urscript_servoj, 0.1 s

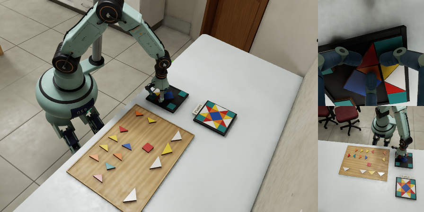R joints -44 24 113 -13 37 -94, 299 312 29, 0 -1 -100, -85 52 0, 29, tips 0 -23 132, 19 11 132, -19 11 133. Torso joints 175. Base. Camera 987 -475 1036, -45 53 -72, 70 71 8
servoj([-0.7712, 0.4158, 1.9648, -0.2325, 0.6453, -1.6413])
rq_move(203)
set_thumb([0.000, -0.023, 0.132])
set_index([0.019, 0.011, 0.132])
set_middle([-0.019, 0.011, 0.133])
set_torso([0.175])
set_base([0.000, 0.000, 0.0000])

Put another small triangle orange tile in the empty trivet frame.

servoj([-0.7490, 0.3715, 1.9859, -0.2209, 0.6647, -1.6407])
rq_move(197)
set_thumb([0.000, -0.024, 0.132])
set_index([0.021, 0.012, 0.132])
set_middle([-0.020, 0.012, 0.132])
